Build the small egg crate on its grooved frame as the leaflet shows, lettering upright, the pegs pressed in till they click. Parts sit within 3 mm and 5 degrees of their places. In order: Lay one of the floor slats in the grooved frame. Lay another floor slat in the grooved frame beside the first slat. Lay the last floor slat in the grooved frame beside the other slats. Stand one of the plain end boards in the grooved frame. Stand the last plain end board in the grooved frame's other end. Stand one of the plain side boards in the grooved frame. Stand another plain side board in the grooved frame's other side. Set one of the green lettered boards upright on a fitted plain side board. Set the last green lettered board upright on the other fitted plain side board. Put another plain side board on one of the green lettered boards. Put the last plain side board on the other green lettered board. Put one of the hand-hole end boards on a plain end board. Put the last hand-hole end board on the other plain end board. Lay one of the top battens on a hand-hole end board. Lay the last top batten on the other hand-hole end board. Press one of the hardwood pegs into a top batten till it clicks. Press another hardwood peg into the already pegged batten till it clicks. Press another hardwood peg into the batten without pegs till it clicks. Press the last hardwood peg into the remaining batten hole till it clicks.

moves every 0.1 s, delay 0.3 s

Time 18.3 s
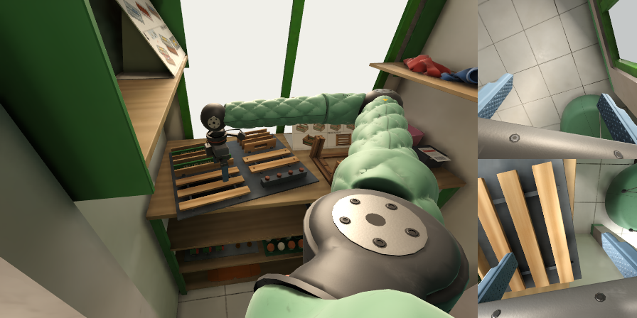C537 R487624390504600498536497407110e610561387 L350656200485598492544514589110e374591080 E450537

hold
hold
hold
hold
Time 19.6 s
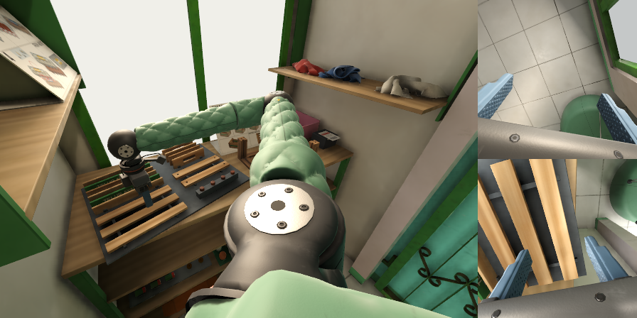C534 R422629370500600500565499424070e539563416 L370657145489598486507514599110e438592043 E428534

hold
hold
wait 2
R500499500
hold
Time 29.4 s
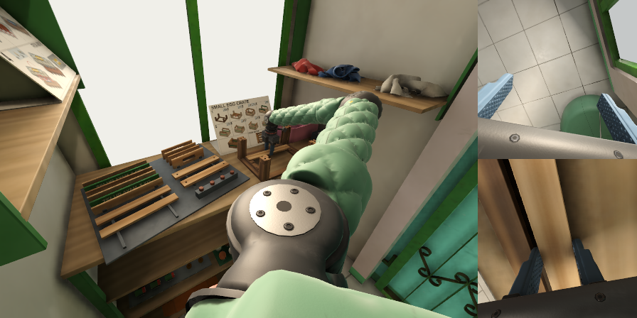C534 R549663497500600500549500413039e596557392 L369657144489598486507514599110e437592042 E428534

hold
hold
R500498499500500500510
R501498499500500500508
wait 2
R501495499
R501483498501500500500
R501468498
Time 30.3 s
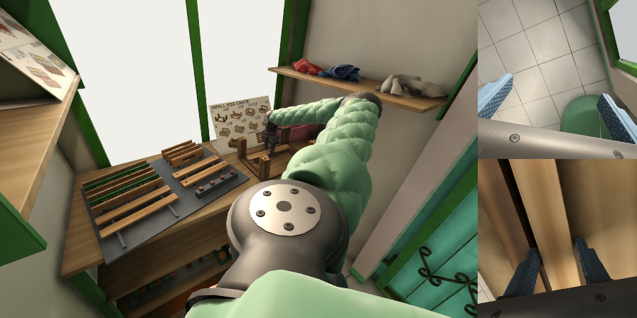C534 R549663497500600500549500413047e597557392 L369657144489598486507514599110e437592042 E428534

R500453498
R499445499
R500438499e509492493
R495440495499500500511e508494493
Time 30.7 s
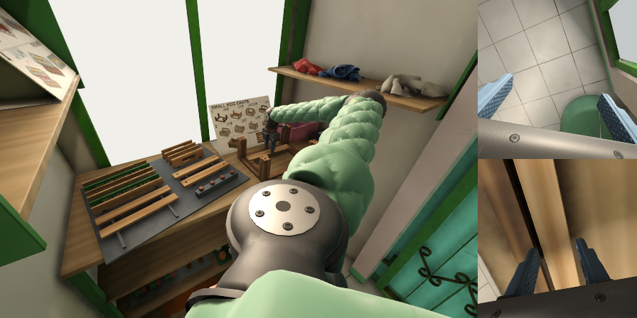C534 R549658497501600501549500413047e599555389 L369657144489598486507514599110e437592042 E428534

R481453482
R463469469500499500500
R454482461500498500500
R452492459500498500500
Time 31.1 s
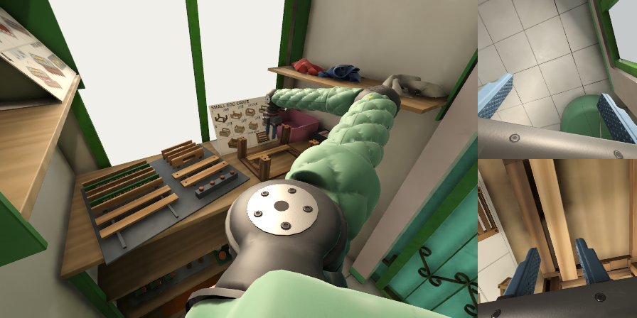C534 R548631496500600501548500413047e604551386 L369657144489598486507514599110e437592042 E428534

R449497457499498500500e498501502
R449499457499498500500e496504504
R449500457499497501500
R449500457499497501500
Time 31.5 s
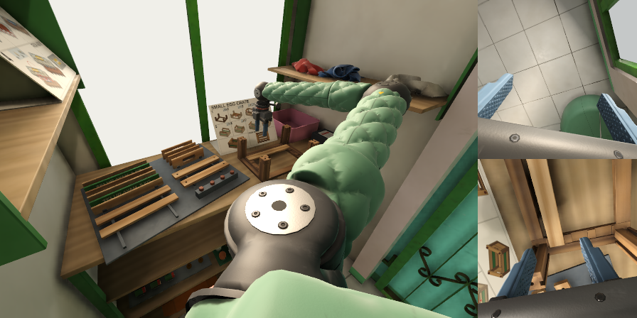C534 R530623482501600501550501414058e607547383 L369657144489598486507514599110e437592043 E428534

R450499457
R451498458500498500500e487504511
R451498458500497500500e484505513
R451499458499497501500e481506515
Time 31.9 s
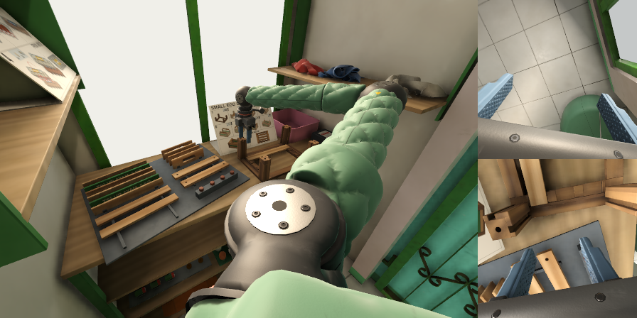C534 R511623466501600501553500415058e604548385 L369657144489598486507515599110e437593043 E428534

R450499457499497501500e477505517
R452498459e474504518
R451499458500498500500e470507520
R450498457500497500500e468510521
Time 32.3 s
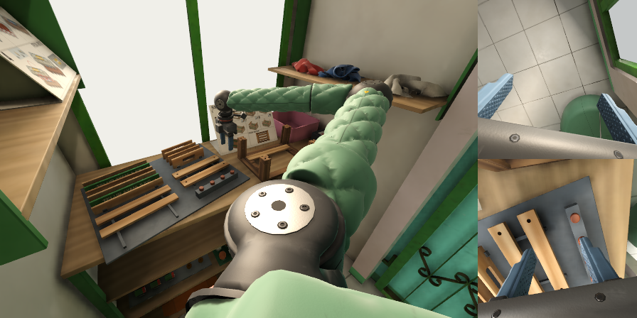C534 R487623446501600501556500417058e598549391 L369657145489598486507514599110e437592043 E428534

R450498457499497501500
R451498458499497501500
R451498458500497500500
R450498457
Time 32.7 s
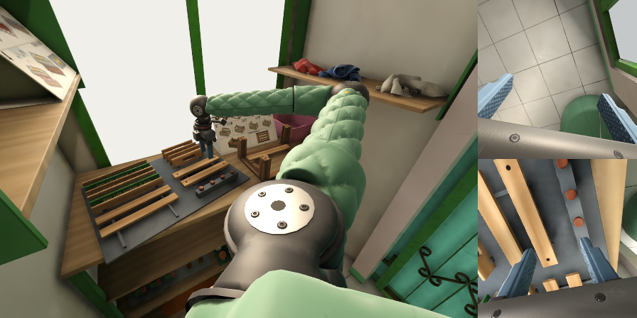C534 R465623429501600501559500419058e587552398 L370656145489598486507514599110e437592043 E428534

R451499458500498500500
R450498457499497501500
R452498459
R452500458500498500500
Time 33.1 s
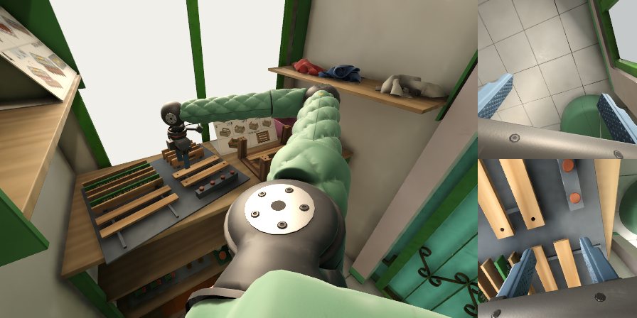C534 R444623412501600501562500422058e569555407 L370657145489598486507515599110e437592043 E428534

R454504460500498500500
R459510464e444512508
R468518472500499501500e455509505
R480522482500499501500
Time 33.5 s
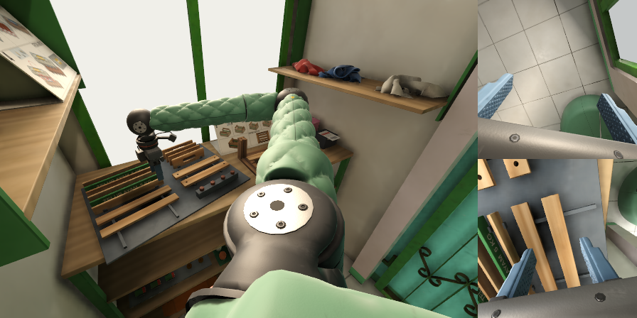C534 R422623394500600500565500424058e547561414 L370657145489598486507514599110e438592042 E428534

R491521491
R498516497
R500508499
hold
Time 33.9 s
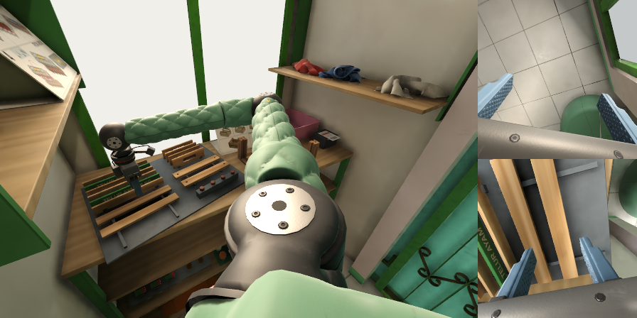C534 R408631382500600500566500425058e530565417 L371657145489599486507514599110e438591042 E428534

hold
R501499500
hold
hold
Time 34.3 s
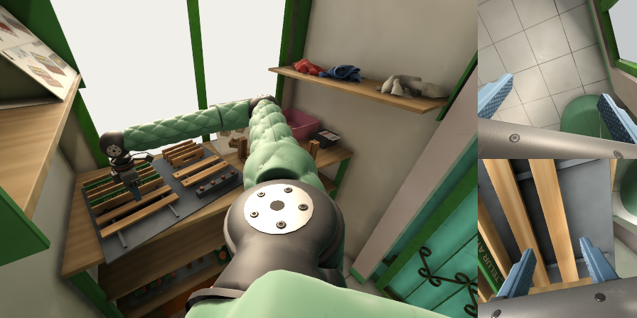C534 R407635381500600500566500425058e528566417 L370657144489598486507514599110e438591042 E428534

R503499500
hold
R502499500
hold
hold
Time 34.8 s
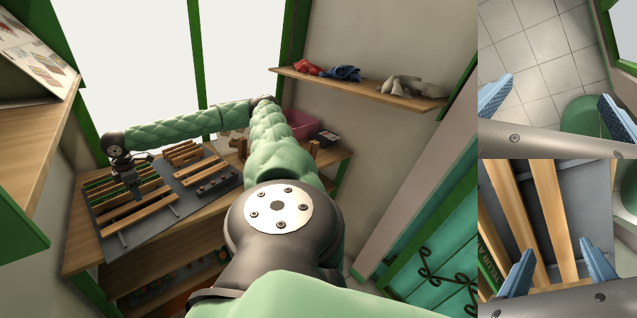C534 R408636381500600500566500425058e528566417 L370657145489598486507514599110e438591042 E428534

R500516500
R500533500
R501542499
R501542500
R501536500
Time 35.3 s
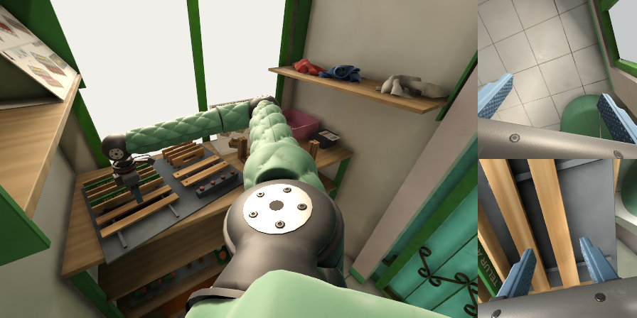C534 R407640381500600500566500425058e528567417 L370657145489598486507514599110e438591043 E428534

R501527500
R501518499
R501510499
R501504499
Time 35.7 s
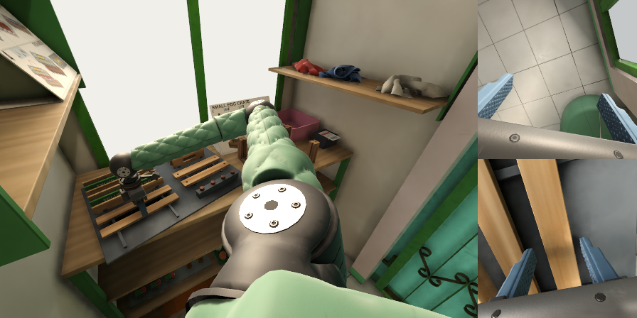C534 R408657381500600500566500425058e525571417 L370657144489598486507514599110e438591042 E428534

hold
hold
R501498500500500500460
R501498500500500500460
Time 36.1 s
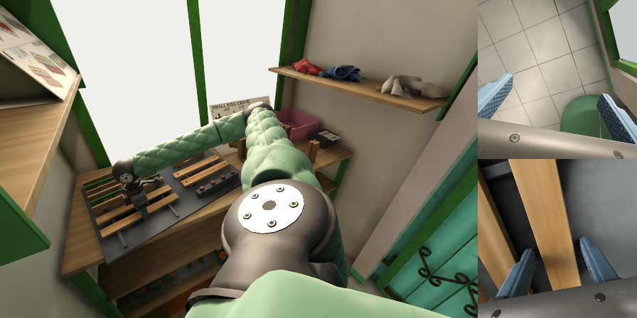C534 R408662381500600500566500425058e524573417 L370657145489598486507514599110e438591042 E428534

R501499500500500500460
R501499499500500500460
R501499499500500500460
hold
hold
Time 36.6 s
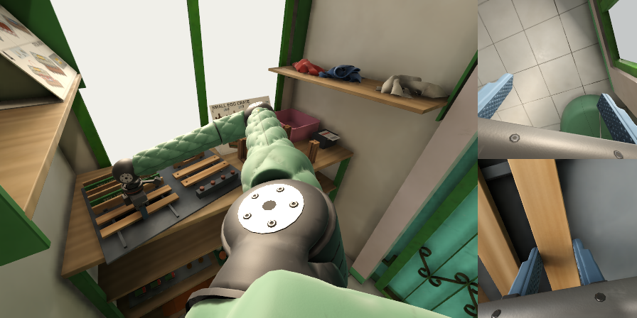C534 R408662381500600500566500425040e524573417 L370657145489598486507514599110e438591042 E428534

hold
hold
hold
R500499499
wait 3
R501487500e498494501
R501473500
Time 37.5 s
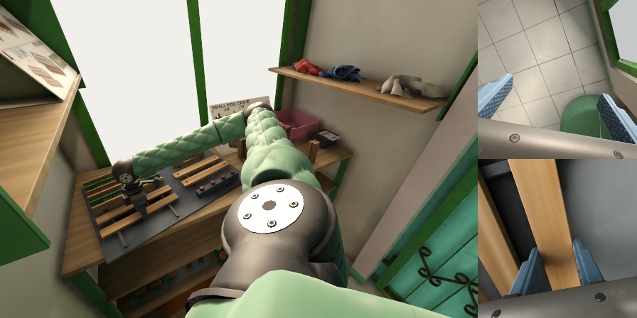C534 R407662381500600500566500425039e524573417 L370657145489598486507514599110e438591042 E428534

R502459501
R504452502
R510445506
R519443512
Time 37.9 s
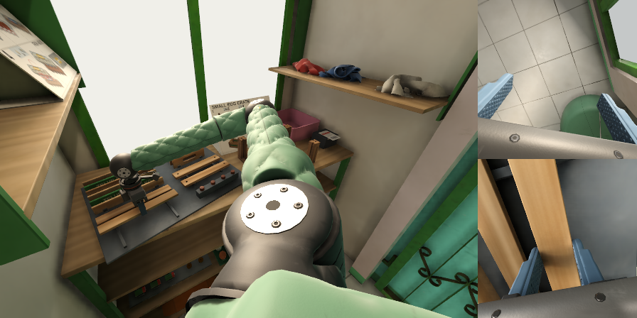C534 R408655381500600500566500425039e525570417 L370656144489598486507514599110e438591042 E428534

R531450521500501500500
R541462528500502500500
R548479533500502500500
R551490536500502500500
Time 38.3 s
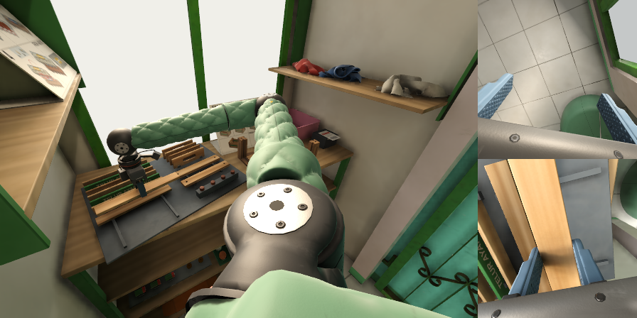C534 R414632385500600500566500425039e534565417 L370656145489599487507514599110e438591042 E428534

R554497537500503500500
R553499536
R554499537500502499500e547489482
R554498537501503499500e544492480
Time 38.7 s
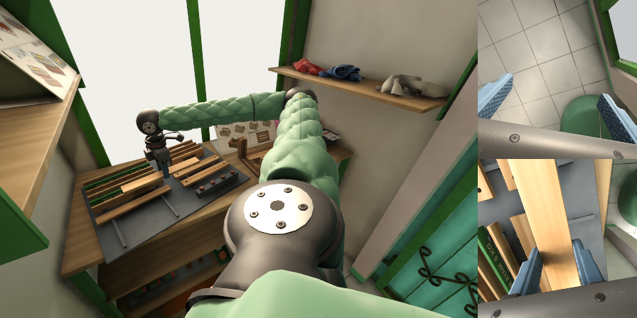C534 R434624400499600500564500423039e557558412 L370656145489598487507514599110e438591042 E428534

R553498536501503500500
R553499536500503500500
R552497536500503500500
R553498536500503500500e533492478
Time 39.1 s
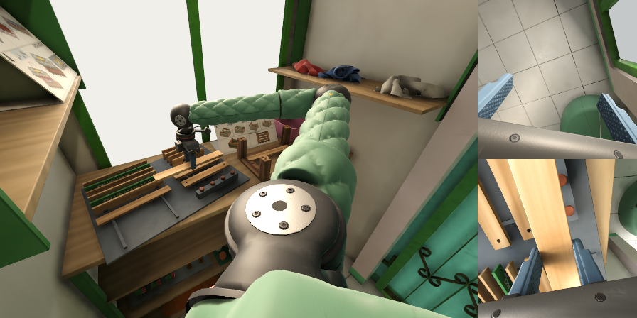C534 R457625416500600500561500420039e579554403 L370657145489598486507514599110e437592042 E428534

R553498536501503500500e531495478
R553498537501503499500e527496480
R553498536
R554499536500502500500
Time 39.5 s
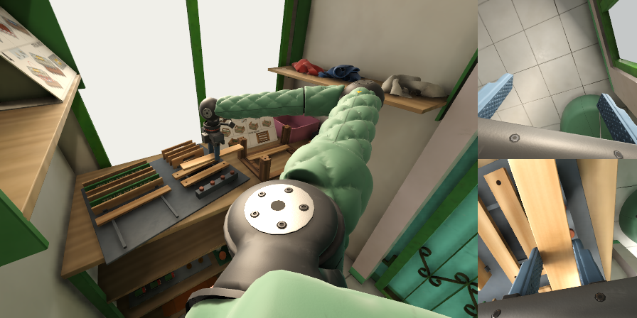C534 R479625432499600500557500418039e595549393 L370657145489598486507514599110e437592043 E428534

R553498535500503500500e519495483
R553497536501503500500e515498486
R553498536501503500500e514499487
R553498536e510498490
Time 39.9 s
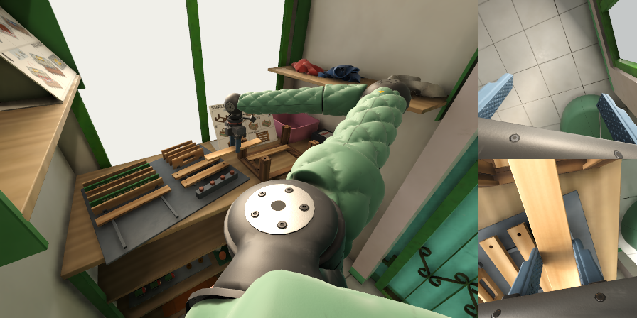C534 R502625448500600500554500416039e606547384 L369657145489598486507514599110e437592043 E428534

R550498534501502499500e507500493
R547499532501502499500
R541500527500502500500
R534502521
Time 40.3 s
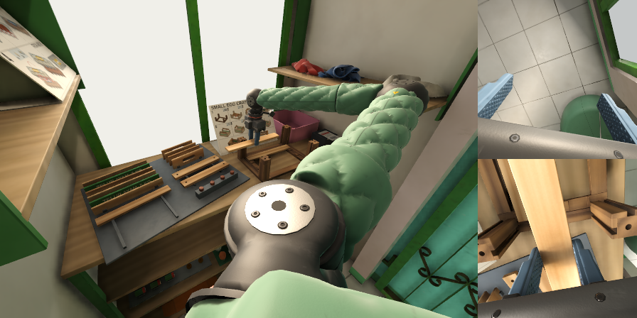C534 R525625464499600500551500414039e613545377 L369656145489598486507514599110e437592043 E428534

R522504514
R513505508
R506502503
hold
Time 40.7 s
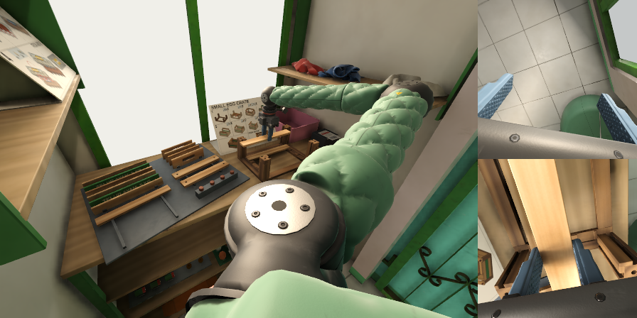C534 R541626475500600499549500413039e614546376 L369656144489598486507514599110e436592043 E428534

hold
hold
hold
R500498498
hold
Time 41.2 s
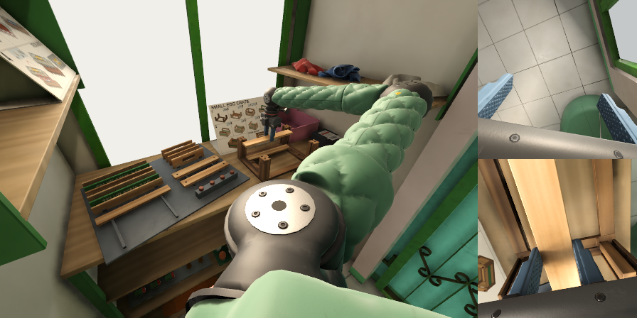C534 R543627477500600500549500413039e614546376 L369657144489598486507514599110e437592043 E428534

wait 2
R514498506
R527498513e503504497
R531501515
R527505514501501500500
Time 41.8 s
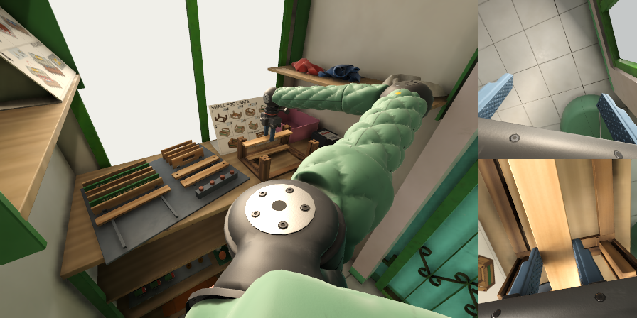C534 R543627476500600500549500413039e614546376 L369656144489598486507514599110e437592043 E428534

R517513508
R507521502
R501530499
R501537499
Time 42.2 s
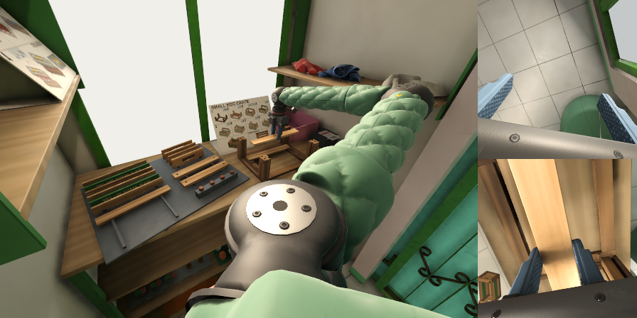C534 R553628482500600500549500413039e615547375 L369656144489598486507514599110e436592043 E428534

R501542499e492514510
R500541499
R500536499
R501529499
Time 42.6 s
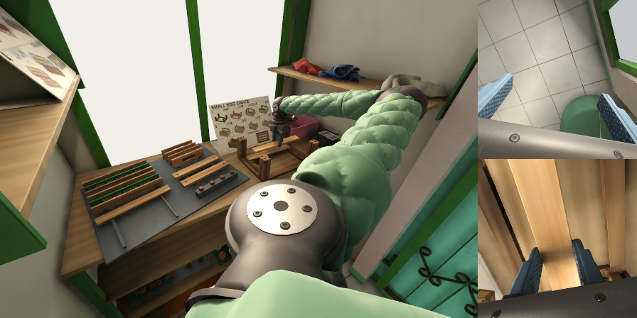C534 R556642484500600500548500412039e613550377 L369657144489598486507514599110e436592043 E428534

R500519498
R500512498
R501505499
hold
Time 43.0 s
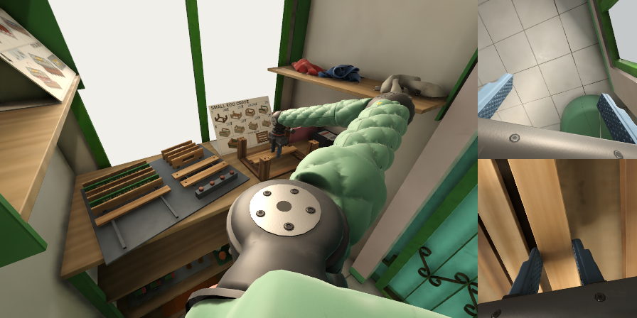C534 R556660484500600500548500412039e610555380 L369657144489598486507514599110e437593042 E428534

hold
hold
R500498499500500500500
hold
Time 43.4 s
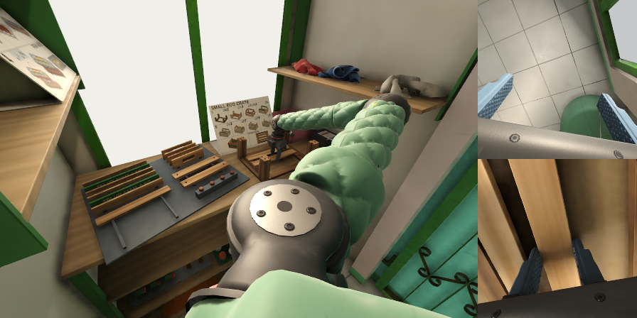C534 R556663484499600500548500412039e609556382 L369657144489598486507514599110e437593043 E428534

hold
hold
hold
hold
hold
